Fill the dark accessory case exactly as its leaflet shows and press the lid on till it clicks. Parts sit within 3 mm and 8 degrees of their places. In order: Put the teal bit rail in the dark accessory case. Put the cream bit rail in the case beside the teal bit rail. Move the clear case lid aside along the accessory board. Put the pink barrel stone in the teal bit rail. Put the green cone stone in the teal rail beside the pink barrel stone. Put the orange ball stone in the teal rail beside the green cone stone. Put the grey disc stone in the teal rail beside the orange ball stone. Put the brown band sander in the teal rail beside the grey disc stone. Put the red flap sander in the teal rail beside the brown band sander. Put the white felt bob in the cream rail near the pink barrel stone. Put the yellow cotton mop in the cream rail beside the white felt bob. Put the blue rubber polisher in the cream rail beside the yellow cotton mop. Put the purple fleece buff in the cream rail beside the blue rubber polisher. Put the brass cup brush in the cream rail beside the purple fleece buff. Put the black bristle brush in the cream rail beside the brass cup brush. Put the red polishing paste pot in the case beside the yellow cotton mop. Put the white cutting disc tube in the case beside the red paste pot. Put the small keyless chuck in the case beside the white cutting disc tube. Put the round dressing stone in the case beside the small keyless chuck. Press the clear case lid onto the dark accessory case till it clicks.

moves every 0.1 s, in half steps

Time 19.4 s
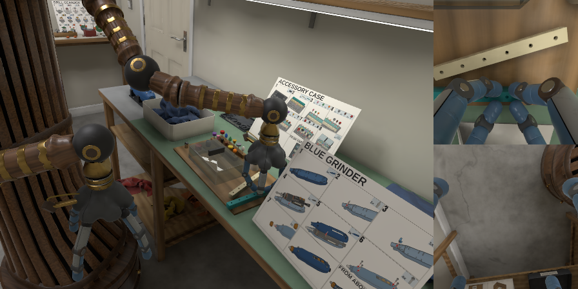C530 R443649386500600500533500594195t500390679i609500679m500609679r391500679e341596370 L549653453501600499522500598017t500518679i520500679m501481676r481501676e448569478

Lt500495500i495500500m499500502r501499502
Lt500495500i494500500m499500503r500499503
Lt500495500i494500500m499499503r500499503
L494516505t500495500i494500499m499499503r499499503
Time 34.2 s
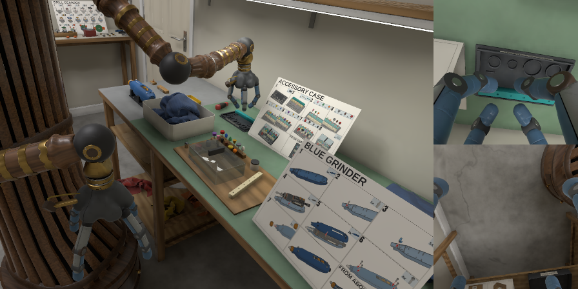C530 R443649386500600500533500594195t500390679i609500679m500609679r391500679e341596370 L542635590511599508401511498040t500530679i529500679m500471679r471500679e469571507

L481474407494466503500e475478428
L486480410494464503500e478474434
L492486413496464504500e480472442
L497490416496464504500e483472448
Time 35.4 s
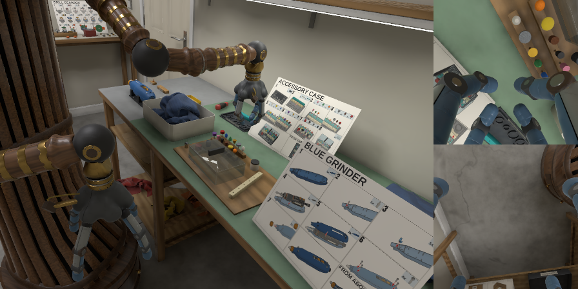C530 R443649386500600500533500594195t500390679i609500679m500609679r391500679e341596370 L542629536501600508434507425040t500530679i529500679m500471679r471500679e455555474

L504496429499464501500e491472475
L504496427499464501500e493468474
L502496425499464501500
L503496422500464500500
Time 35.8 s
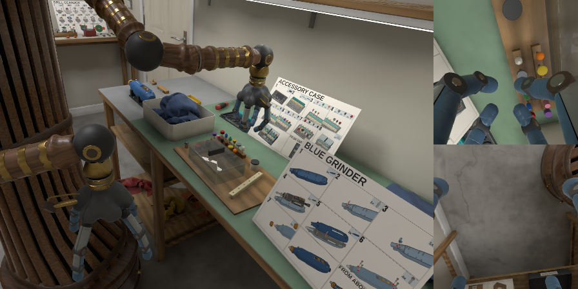C530 R443649386500600500533500594195t500390679i609500679m500609679r391500679e341596370 L542629522498600507454506411040t500530679i529500679m500471679r471500679e452549468

L503496422501464501500
L504498418500464503500
L503500414500464500500e494476484
L502502409500466500500e491478484
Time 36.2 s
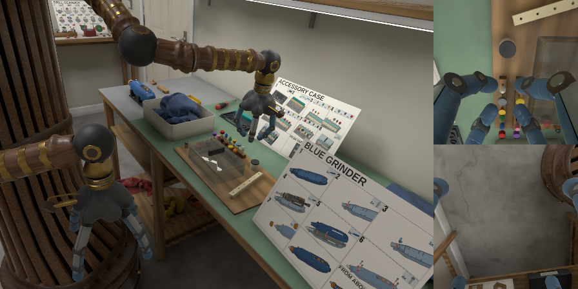C530 R443649386500600500533500594195t500390679i609500679m500609679r391500679e341596370 L543629500495600508484507402040t500530679i529500679m500471679r471500679e449545463

L502504404500468500500e495482488
L504510402501468501500e497488494
L502516409501474501500e501494499
L501522421500482500500e504498502
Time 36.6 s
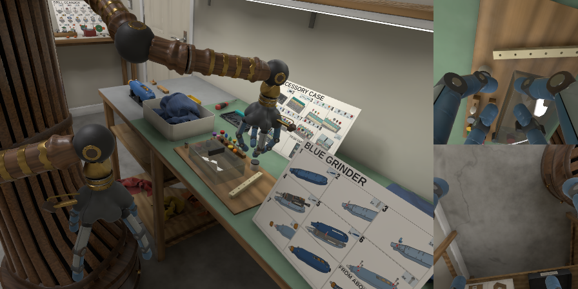C530 R443649386500600500533500594195t500390679i609500679m500609679r391500679e341596370 L544632479492599508505508400040t500530679i529500679m500471679r471500679e448542461

L502528439499490499500
L499534457
L498536477
L499530493
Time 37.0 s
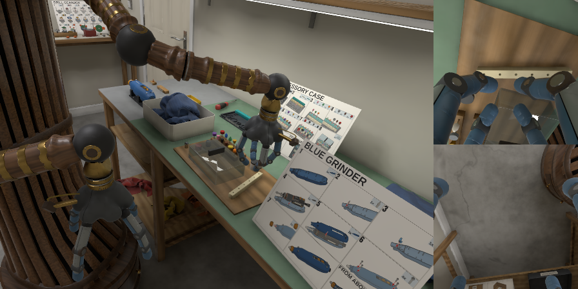C530 R443649386500600500533500594195t500390679i609500679m500609679r391500679e341596370 L544639470492599508508508401040t500530679i529500679m500471679r471500679e448544462

L499516501
hold
hold
hold
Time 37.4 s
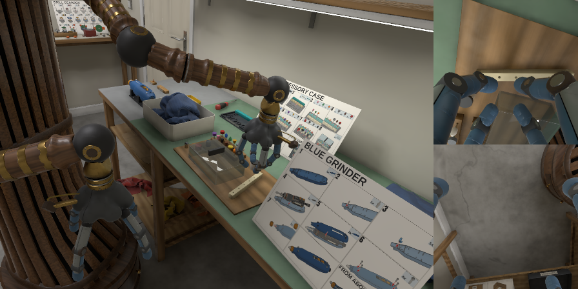C530 R443649386500600500533500594195t500390679i609500679m500609679r391500679e341596370 L544641470492599507508508401040t500530679i529500679m500471679r471500679e448545463

L500500503
L499508501499500499500
L494520500496500496500
L493532498495500494500
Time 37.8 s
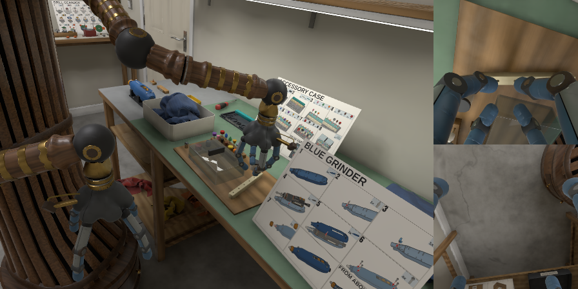C530 R443649386500600500533500594195t500390679i609500679m500609679r391500679e341596370 L544644470494600505508506400040t500530679i529500679m500471679r471500679e447547463

L496540498496500496500
L497542500497502497500e505516512
L499538501
L499532501499500499500
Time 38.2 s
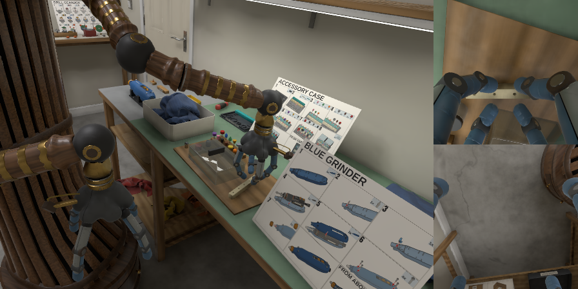C530 R443649386500600500533500594195t500390679i609500679m500609679r391500679e341596370 L544653469496600504507504400040t500530679i529500679m500471679r471500679e447550464

L498524504
L497514503
hold
hold
Lt500497500i497500500m500503500r502500500
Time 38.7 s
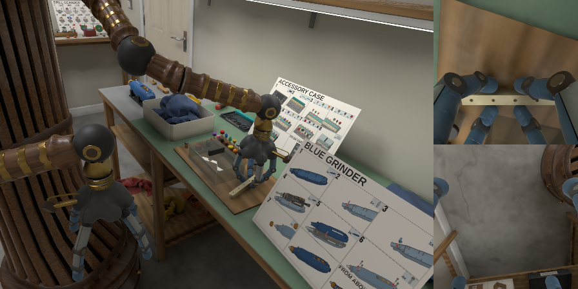C530 R443649386500600500533500594195t500390679i609500679m500609679r391500679e341596370 L543656469496600504508504400040t500530679i529500679m500471679r471500679e447552466

Lt500495500i495500500m500506500r504500500
Lt500495500i495500500r504500500
Lt500494500i494500500m500506500r505500501
Lt500494499i494500499m500501499r505500500
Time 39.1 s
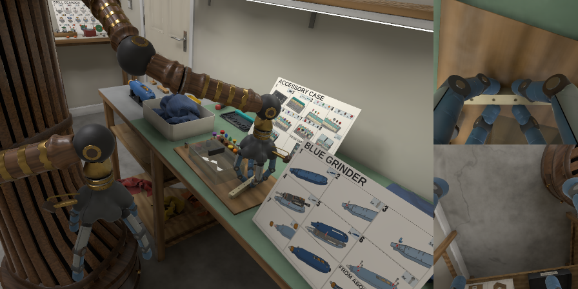C530 R443649386500600500533500594195t500390679i609500679m500609679r391500679e341596370 L543656469496600504508504400030t500525679i525501680m500475680r474500679e447552466

Lt500498499i497499499m500503499r502500499
Lt500496497i494499496m501508496r506500496
Lt500494496i490499494m501514493r511501494
Lt500492496i489499494m501514493r512501494
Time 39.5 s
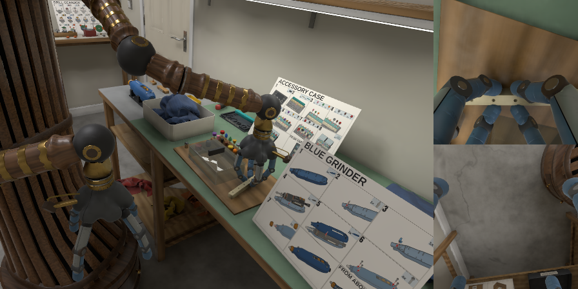C530 R443649386500600500533500594195t500390679i609500679m500609679r391500679e341596370 L543656469496600504508504400026t500523678i522502678m499477679r476499678e447552466

Li490497495m501512494
Lr509503495
Lm503510495
Lr509504496
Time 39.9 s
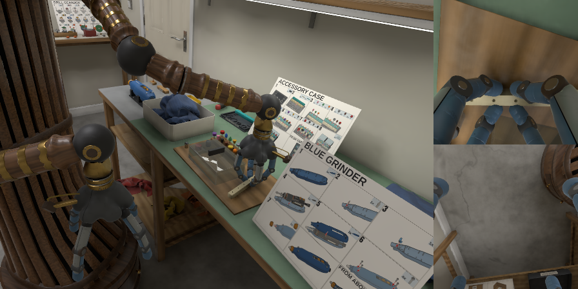C530 R443649386500600500533500594195t500390679i609500679m500609679r391500679e341596370 L543656469496600504508504400024t500522678i521502678m498478678r477498677e447552466

L500496503
L500480503
L503460506i491495495m504510495r509505495
L508440515500502500500
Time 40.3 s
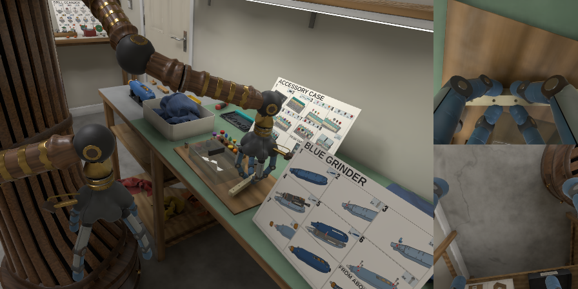C530 R443649386500600500533500594195t500390679i609500679m500609679r391500679e341596370 L544652469496600504508504400024t500522678i521502678m498478678r477499678e446551464

L513430529500506500500e516468494
L517428549500514500500e520468498
L521432568500522500500e524476505
L515446586500530500500i491495496m505509495r509506495e522488510
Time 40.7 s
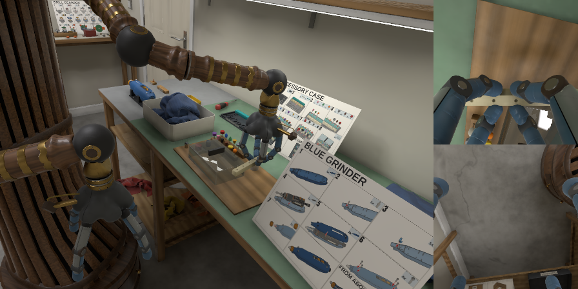C530 R443649386500600500533500594195t500390679i609500679m500609679r391500679e341596370 L548637479497600504497504400024t500522678i521501678m498478678r477499677e448545463

L508458592500534500500e519498512
L498470593501534499500e514506512
L494476592501536499500e512510513
L490482587501536499500i491494496m506509496r509507496e509514513
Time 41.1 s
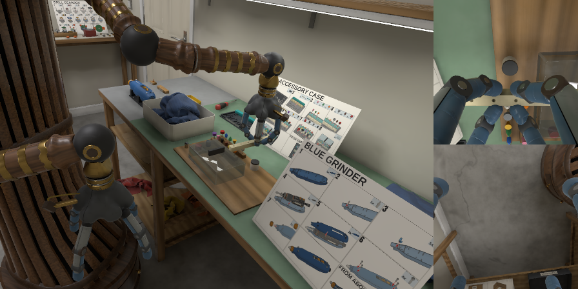C530 R443649386500600500533500594195t500390679i609500679m500609679r391500679e341596370 L549629499500600504471504404024t500522678i522501678m498479678r477499677e450545464

L487486581501536499500e511516515
L486490580501536499500e508518515
L486494580503534500500
L485494576503534500500
